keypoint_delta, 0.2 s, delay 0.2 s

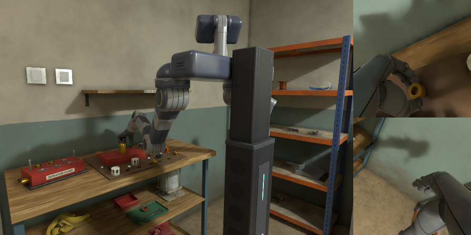R 532 285 1444, 0 100 0, -67 0 74, 96, tips 15 -12 123, 21 106 124, 4 106 125, -13 107 122, -28 104 102. L -313 363 1263, 0 100 0, 86 0 -50, 23, tips 15 -26 124, 24 -64 125, 6 -64 126, -10 -41 57, -21 -40 52. Base. Camera 398, 0 13 99, 100 0 0

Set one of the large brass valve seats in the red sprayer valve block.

R500500500500500499500500499 L461459439488501509513501492t501486496i499508498m500507498r499500499l500500500 B500500500
